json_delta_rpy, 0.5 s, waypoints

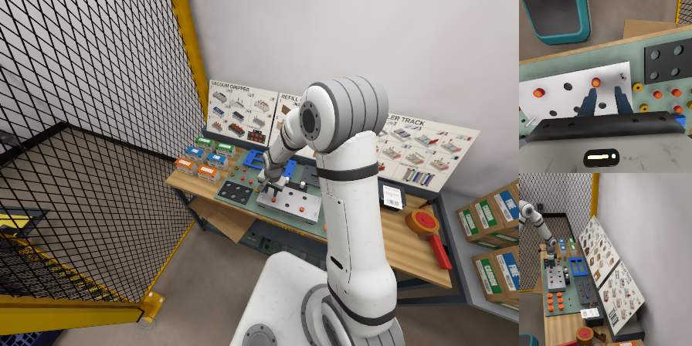R 391 330 893, 0 0 -100, 0 100 0, 33. Base. Camera -10 184 1574, 55 28 -79, 46 -89 0

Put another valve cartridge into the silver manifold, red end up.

{"arm": {"position": {"x": 39.1, "y": 101.8, "z": -1.5}, "rotation": {"roll": 0.0, "pitch": 0.1, "yaw": -1.2}}, "base": {"forward": 0.1, "left": 0.0, "turn_left": 0.0}}
